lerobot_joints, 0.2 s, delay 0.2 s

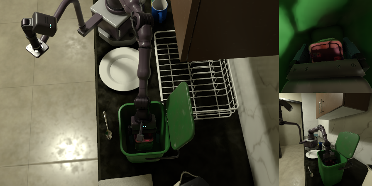R joints 25 70 -28 58 39 29 167, 493 -406 100, 35 -36 -87, -71 -70 0, 94. Camera 763 -743 1438, -28 32 -90, 76 65 -1
{"j1.pos": 25.3, "j2.pos": 70.1, "j3.pos": -28.0, "j4.pos": 57.9, "j5.pos": 39.1, "j6.pos": 29.1, "j7.pos": 166.6, "grip.pos": 100}

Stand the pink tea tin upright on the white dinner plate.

{"j1.pos": 25.4, "j2.pos": 70.4, "j3.pos": -27.9, "j4.pos": 57.5, "j5.pos": 39.1, "j6.pos": 29.0, "j7.pos": 166.6, "grip.pos": 57}
